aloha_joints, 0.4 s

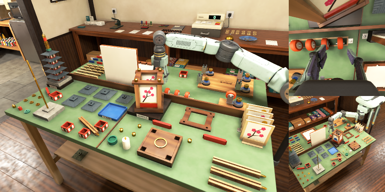R joints 37 103 -87 53 99 -101 -62, 871 -112 103, -1 0 -100, 98 -18 -1, 62. Torso joints 596. Base. Camera 615 829 642, 30 -77 -56, -94 -33 -5
[0.646, 1.801, -1.513, 0.922, 1.729, -1.766, -1.090, 0.52, 0.596, 0.000, 0.000, 0.000]

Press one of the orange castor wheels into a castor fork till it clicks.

[0.621, 1.775, -1.533, 0.903, 1.707, -1.726, -1.165, 0.52, 0.596, 0.000, 0.000, 0.000]
